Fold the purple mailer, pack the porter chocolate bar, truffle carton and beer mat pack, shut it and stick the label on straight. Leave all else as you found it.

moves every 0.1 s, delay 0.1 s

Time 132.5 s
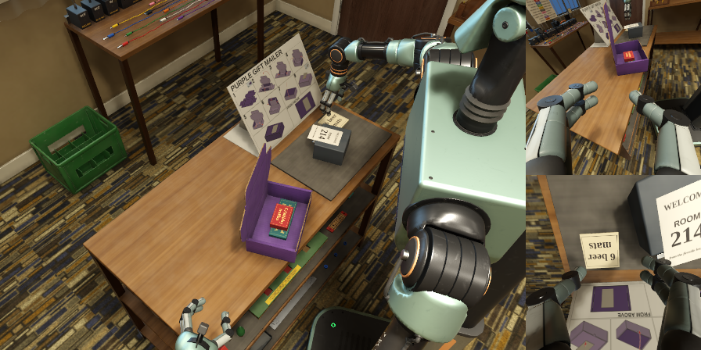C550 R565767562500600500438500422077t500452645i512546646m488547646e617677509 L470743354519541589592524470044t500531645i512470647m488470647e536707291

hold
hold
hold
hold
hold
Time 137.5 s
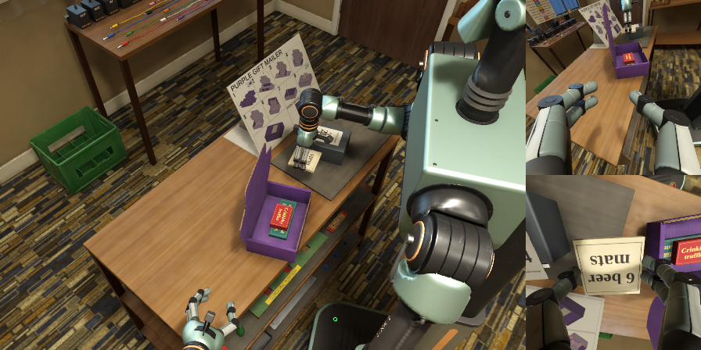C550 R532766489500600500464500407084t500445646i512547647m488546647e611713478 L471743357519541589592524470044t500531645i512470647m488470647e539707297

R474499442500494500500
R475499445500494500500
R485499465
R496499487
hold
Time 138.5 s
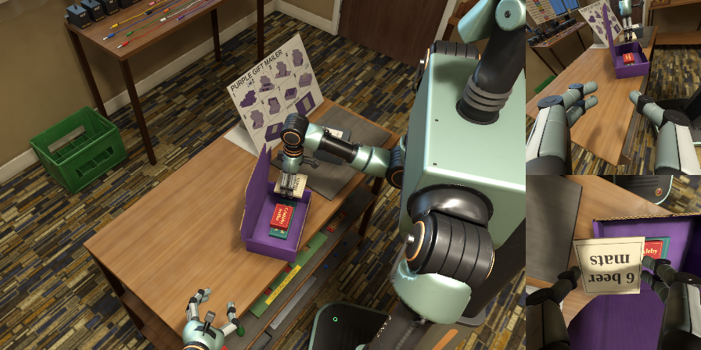C550 R520766465500600500472500404084t500445646i512547647m488546647e595721443 L471743356519541589592524470044t500531645i512470647m488470647e539707297

R501499499 B493532500
B491542501
B491542501
B493534501
B497517500
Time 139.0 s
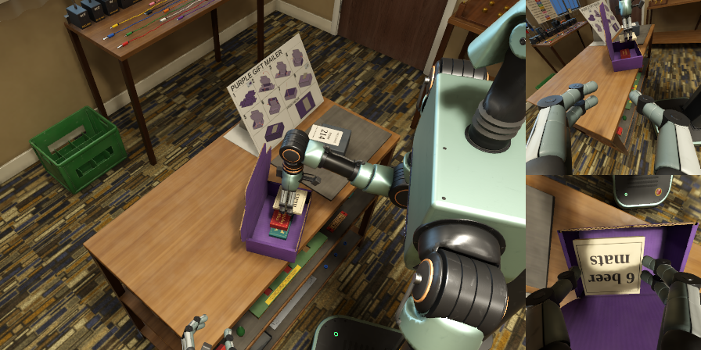C550 R519765446500600501472501404084t500445646i512547647m488547647e594721427 L470743337519540590592524470044t500531645i512470647m488470647e538707281

hold
hold
hold
hold
hold
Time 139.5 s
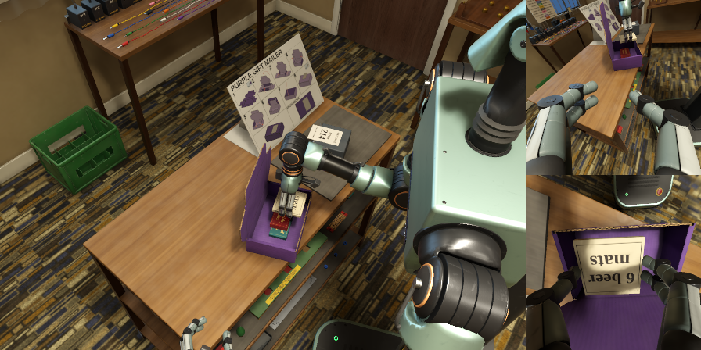C550 R519766448500600500472500404084t500445646i512547647m488546647e594721424 L470742339519541589592524470044t500531645i512470647m488470647e538707277

hold
hold
hold
hold
hold
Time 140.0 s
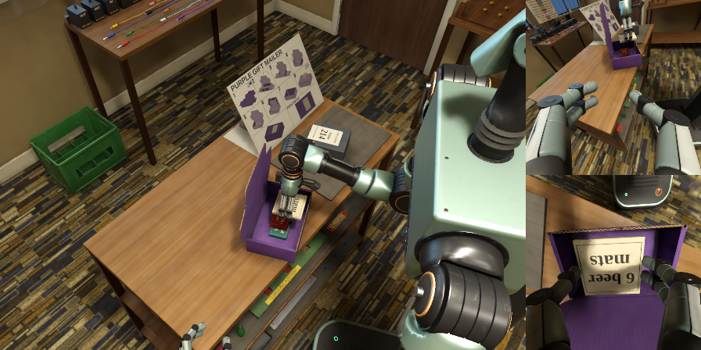C550 R519766445500600500472500404084t500445646i512547647m488546647e594721423 L470743336519540590592524470044t500531645i512470647m488470647e538707277

R494514509
R487529516
R488537516500499500500
R494536509
R499529503
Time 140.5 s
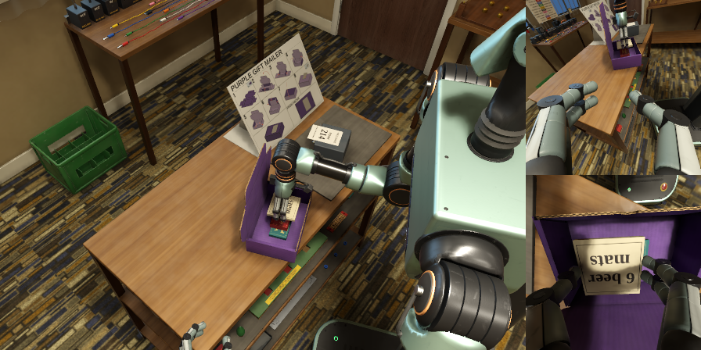C550 R514777450501600500473500404084t500445646i512547647m488546647e591721429 L470743336519540590592524470044t500531645i512470647m488470647e538707277

R501519501
R502508500
R502502500500500501500
hold
hold
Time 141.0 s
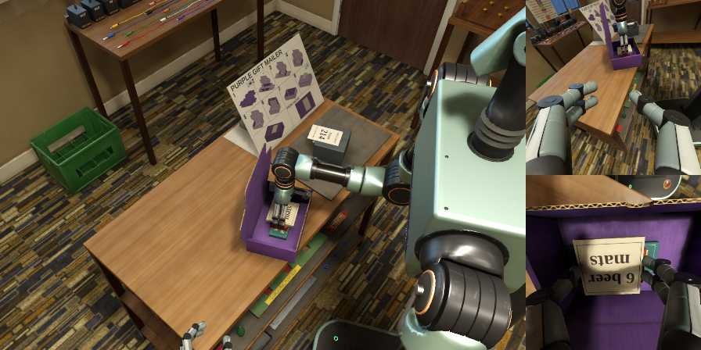C550 R514785451500600500473500404084t500445646i512547647m488546647e591721429 L470743336518540590592524470044t500531645i512470647m488470647e538707277

R501499500t500512501i500492500m500492500 L511505516498499497500t500496500i500505500m500505500
R501495500t500504500i500497500m500497500 L521512531496499494500t500488500i500512500m500513500
R501484501t500499500i500501500m500501500 L527514540495499493500t500488500i500512500
R501472501499501500500t500498500i500502500m500502500 L527514540494498493500t500488500i500511500m500511500
R502461501496503499500t500497500i500503500m500503500 L526514539494498493500t500493498i500506498m500507498
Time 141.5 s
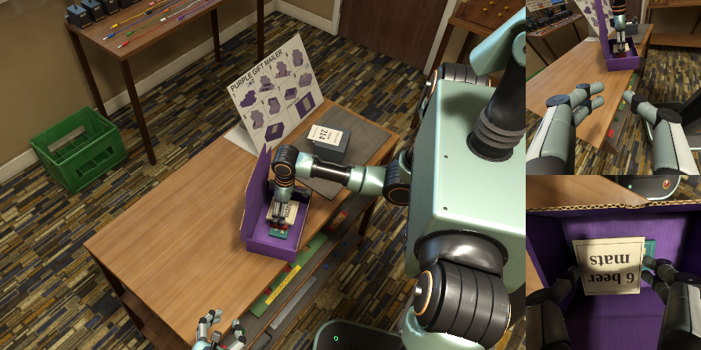C550 R514780451500600500473500404088t500443646i512548647m488548647e591721429 L478748349521544587594515470023t500520646i512480647m488481647e543712282

R502455500492506498500t500496500i500504500m500504500 L525514538494498494500t500497500i500503500m500504500
R502460500483513497500t500493500i500511500m500511500 L524513536495499494500t500493498i500506498m500506498
R502472500475520495500t500497500 L522512532495499494500t500485494i500512496m500512496
R504478500470523493500 L517509525496499495500t500498499i500502499m500502499
R504480500469524493500 L508503513t500506503i500496502m500496502
